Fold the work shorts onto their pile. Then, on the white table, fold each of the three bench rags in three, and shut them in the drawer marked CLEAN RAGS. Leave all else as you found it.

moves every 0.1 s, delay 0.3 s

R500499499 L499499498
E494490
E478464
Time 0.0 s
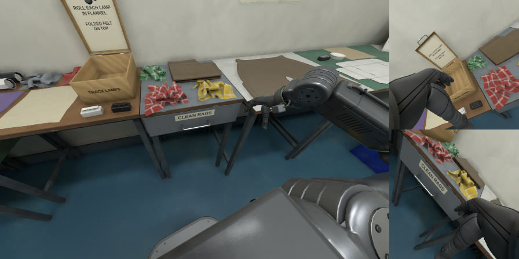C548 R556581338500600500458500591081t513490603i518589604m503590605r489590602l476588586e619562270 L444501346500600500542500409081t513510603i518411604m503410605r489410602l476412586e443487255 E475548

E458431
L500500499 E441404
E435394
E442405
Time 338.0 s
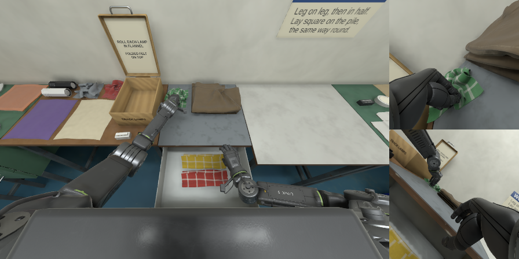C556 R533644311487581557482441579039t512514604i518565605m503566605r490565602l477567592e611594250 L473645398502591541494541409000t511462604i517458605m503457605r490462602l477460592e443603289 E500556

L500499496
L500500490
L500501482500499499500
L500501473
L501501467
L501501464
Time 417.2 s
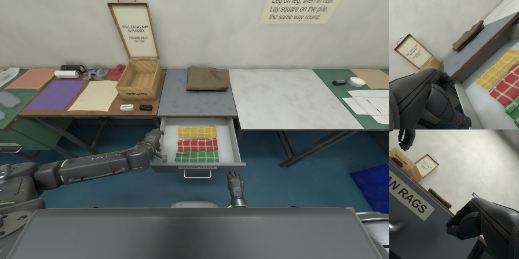C556 R539664294496560580497420559000t512534604i518542606m504541606r489542602l477544591e597609225 L457636325502595530494530405071t513502604i518419605m503419605r489419602l477421590e385584265 E500556

hold
hold
hold
hold
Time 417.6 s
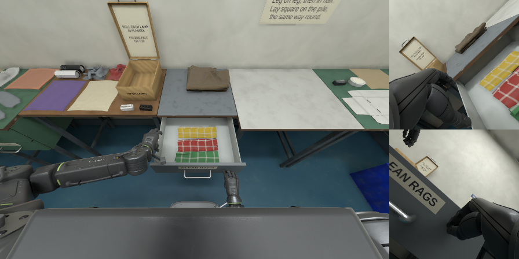C556 R538668296497557582497418557000t512534604i518542606m504541605r489542602l477544591e591612224 L456635324502594533494533406071t513502604i518419605m503419605r489419602l477421590e384584264 E500556

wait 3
R500499502
R500499505e498501497
R500499509e496501497
R500499511e495502497
R500500515
R501500519
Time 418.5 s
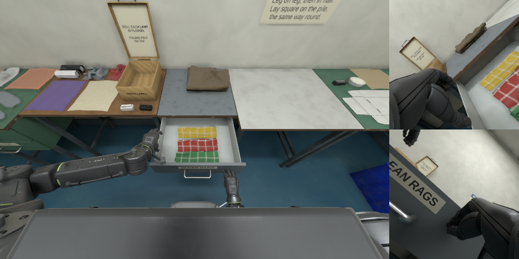C556 R538668297497557582497418557000t512534604i518542606m504541605r489542602l477544591e591612224 L456635324502595533494533406071t513502604i518419605m503419605r489419602l477421590e384584264 E500556

R501500525
R501500530
R501500532499500500500
R500500534
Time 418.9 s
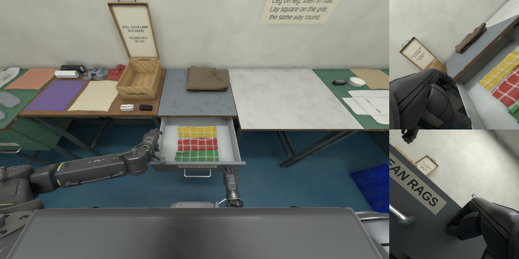C556 R538668302496557582497418557000t512534605i518541605m504540605r489542602l477544591e589613225 L456635325502594533494533406071t513502604i518419605m503419605r489419602l477421590e384584264 E500556

R500499536498500500500
R500499538
R501499540i500499500
R501499541499500500500
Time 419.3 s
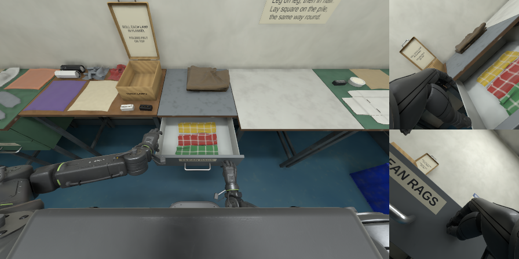C556 R538668312497558582497418558000t512534605i518541605m504540605r489542602l477544591e588615230 L456636324502594533494533406071t513502604i518419605m503419605r489419602l477421590e384584264 E500556

R501499542499500500500t500503499
R501499543498500500500
R500499543m500501500
R500499543498500500500
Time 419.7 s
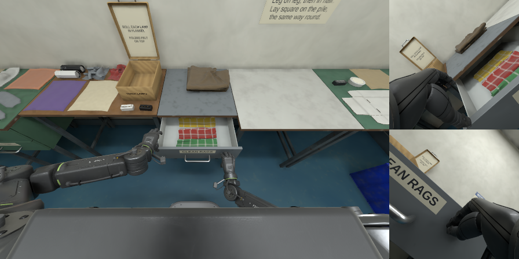C556 R538668324497559581497419559000t512534605i518541605m504540605r489542602l477544591e586616237 L456636324502594533494533406071t513502604i518419605m503419605r489419602l477421590e384584264 E500556

R500500542
R500499541498500500500t500504498
R501499540
R501499538
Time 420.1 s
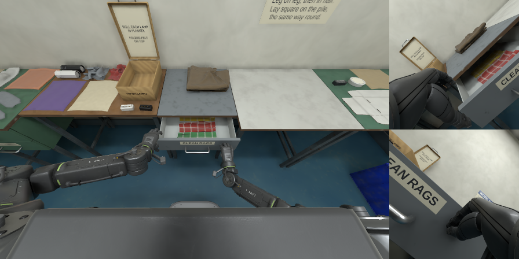C556 R538668338497560580497420560000t512533605i518541605m504539604r489542602l477544591e582617246 L456636324502594533494533406071t513502604i518419605m503419605r489419602l477421590e384584264 E500556

R501499536499500500500
R501499533498500500500
R500499529
R500499526
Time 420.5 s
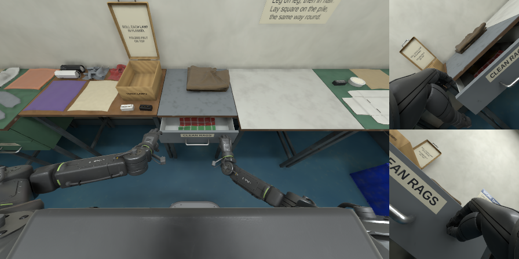C556 R539668350497561579497421561000t512533604i518541605m504539604r489542602l477544591e578617254 L456636324502594533494533406071t513502604i518419605m503419605r489419602l477421590e384584264 E500556

R500499522499500500500
R501499519499500500500t501505499
R501499516498500500500
R500499515
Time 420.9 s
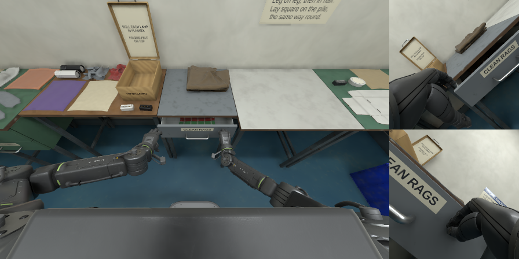C556 R539668360497562578497422562000t512533604i518541605m504539604r489542602l477544591e575616261 L456636324502594533494533406071t513502604i518419605m503419605r489419602l477421590e384584263 E500556

R500500513
R500500511499500500500
hold
R500500504
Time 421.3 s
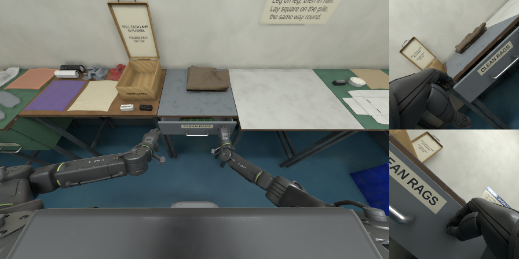C556 R539668365497564577497423564000t512534604i518541605m504539604r489542602l477544591e573615265 L456636324502594533494533406071t513502604i518419605m503419605r489419602l477421590e384584263 E500556

hold
hold
hold
hold
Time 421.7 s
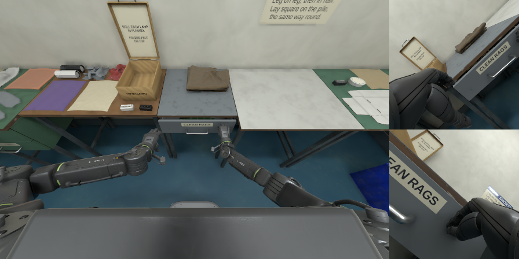C556 R539668367497564577497423564000t512534604i518541605m504540604r489542602l477544591e572615266 L456636324502594533494533406071t513502604i518419605m503419605r489419602l477421590e384584263 E500556

R500499502
R500499504
R500499506
R500500507
R500500507
R501500506
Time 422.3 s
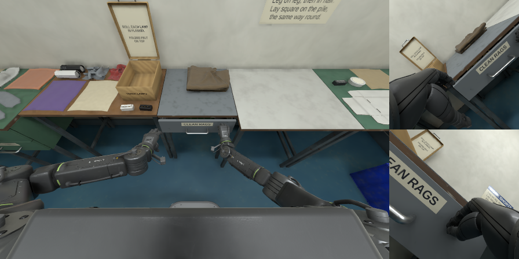C556 R539668368497564577497423564000t512534604i518541605m504539604r489542602l477544591e571615267 L456636324502594533494533406071t513502604i518419605m503419605r489419602l477421590e384584263 E500556

R501499506
R501499506
R500499506t500504499
R500499506
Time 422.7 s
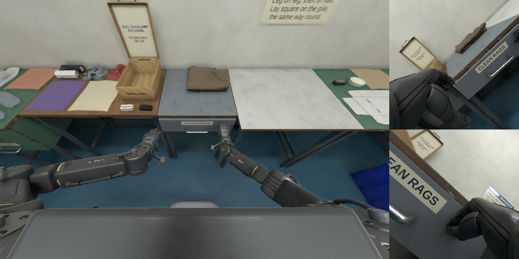C556 R539668370497564577497423564000t512534604i518541605m504540605r489542602l477544591e570614269 L456636324502594533494533406071t513502604i518419605m503419605r489419602l477421590e384584263 E500556

R500499506
R500499506
R500499506
R500499505
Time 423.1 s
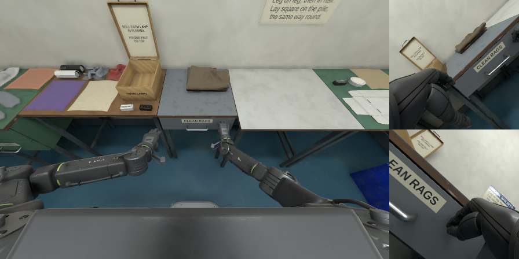C556 R539668373497564577497423564000t512534604i518542605m504541605r489542602l477544591e568613271 L456635324502594533494533406071t513502604i518419605m503419605r489419602l477421590e384584263 E500556

R501499506
R501499507
R501500508
R501500499t500504498
